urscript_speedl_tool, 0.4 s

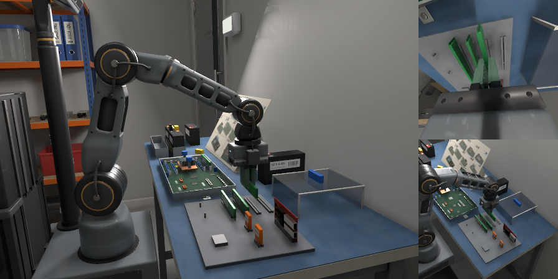R 97 286 784, 1 100 0, 98 -1 22, 5. Base. Camera 362, -1 21 98, 100 3 0

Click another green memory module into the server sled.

speedl(in_tool([0.220, -0.035, -0.027, 0.02, 0.01, -0.02]), a=5)
rq_move(254)
set_base([0.000, 0.000, 0.000])
